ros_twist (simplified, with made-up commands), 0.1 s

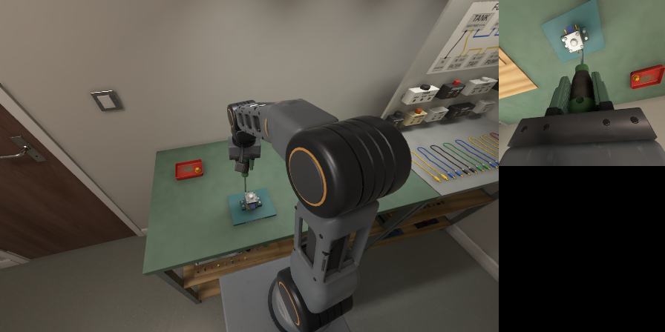R 446 47 250, -1 0 -100, 17 99 0, 31. Base. Head -15 47. Camera 17 146 714, 66 -18 -73, -26 -97 0

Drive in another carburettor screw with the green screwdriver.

twist: {linear: {x: -0.004, y: 0.003, z: -0.029}, angular: {x: 0.00, y: 0.00, z: 0.00}}
gripper: {position: 0.024}
cmd_vel: {linear: {x: 0.000, y: 0.000}, angular: {z: 0.00}}
head: {pan: 0.00, tilt: 0.00}
